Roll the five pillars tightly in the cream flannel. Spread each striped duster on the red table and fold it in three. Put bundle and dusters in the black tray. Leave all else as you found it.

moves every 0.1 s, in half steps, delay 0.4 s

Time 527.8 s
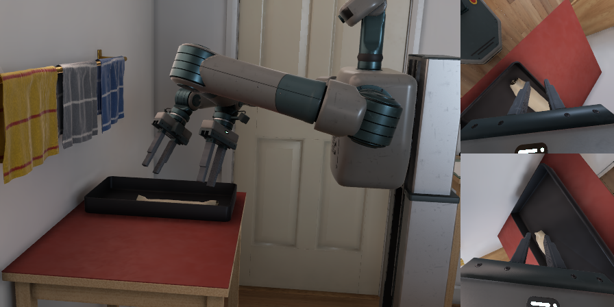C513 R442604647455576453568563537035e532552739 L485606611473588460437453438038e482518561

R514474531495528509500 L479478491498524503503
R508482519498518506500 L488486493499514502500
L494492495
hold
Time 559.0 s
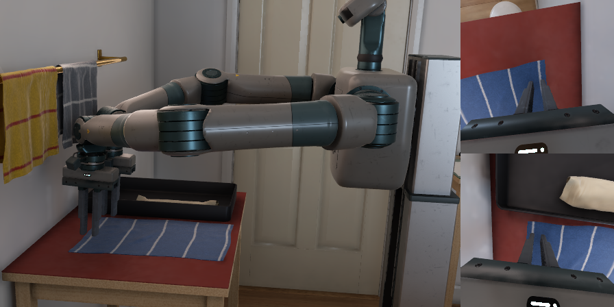C513 R419627597495600500599505489017e489540648 L415627560495600500401495512019e481546502

R500500500 L498500499501500498500
R496502499500500497500 L495502496
R490504497 L491504493500500497500
R484506495500500497500 L487506490500500497500
R482508494500500497500 L485508491498500496500
R486512495500500497500 L486512492499500494500
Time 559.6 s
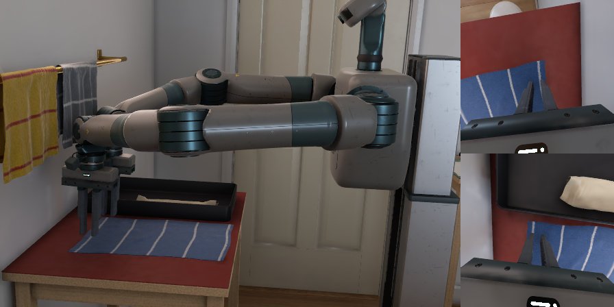C513 R419627597495600500599505489017e489540647 L415627560495600501401495511019e480546503

R492516497500500497500 L491516493
R497518500500500497500 L495520496
R502518501 L500516497
R504514501 L500512500
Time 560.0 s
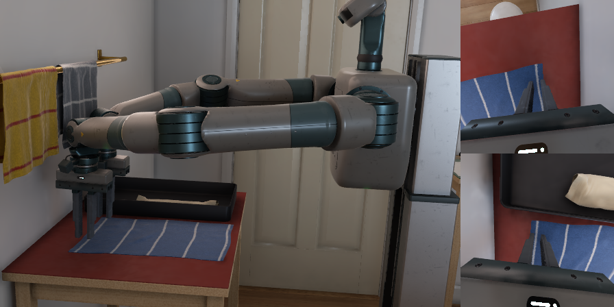C513 R416629596498600500599502489017e490546639 L412629558498600500401498511019e480548505

hold
L502502501
hold
hold
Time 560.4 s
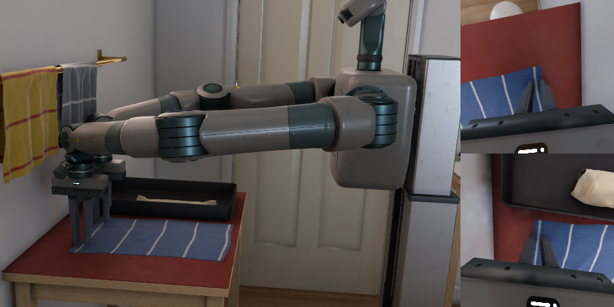C513 R415632595499600500599501489017e491549633 L411632557499600500401499512019e479549507

hold
hold
hold
R508496503
R509496505
